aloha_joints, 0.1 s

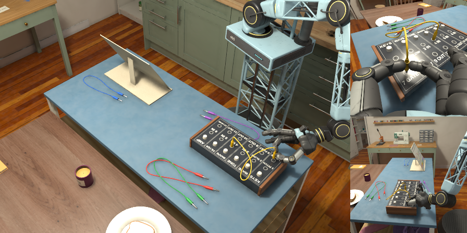R joints -90 60 -16 96 122 -63 59, 433 574 106, 84 -36 -40, -40 -92 -2, 5, tips 0 -18 158, 30 94 176, 0 10 160, -30 94 176. Torso joints 592. Base. Camera 1332 1197 1325, -38 -60 -70, -84 54 0
[-1.575, 1.050, -0.287, 1.669, 2.130, -1.107, 1.037, 0.03, 0.000, -0.018, 0.158, 0.030, 0.094, 0.176, 0.000, 0.010, 0.160, -0.030, 0.094, 0.176, 0.592, 0.000, 0.000, 0.000]

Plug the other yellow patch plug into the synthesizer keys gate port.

[-1.572, 1.062, -0.284, 1.666, 2.129, -1.103, 1.041, 0.00, 0.000, -0.002, 0.148, 0.030, 0.094, 0.176, 0.000, -0.014, 0.143, -0.030, 0.094, 0.176, 0.592, 0.000, 0.000, 0.000]
